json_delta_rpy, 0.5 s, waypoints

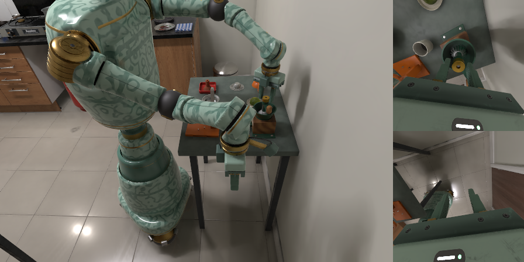R 541 -343 991, 2 -1 -100, 18 -98 2, 46. L 593 141 930, -1 0 -100, 90 -44 -1, 38. Base. Camera 599 -757 1546, -26 70 -67, 96 28 -8

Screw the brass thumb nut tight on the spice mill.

{"right": {"position": {"x": -0.2, "y": 0.2, "z": 0.1}}, "left": {"position": {"x": -0.6, "y": -0.1, "z": -0.1}, "rotation": {"roll": 0.0, "pitch": 0.0, "yaw": -25.5}, "grip": 0.00}, "base": {"forward": -0.1, "left": -0.1, "turn_left": 0.0}}
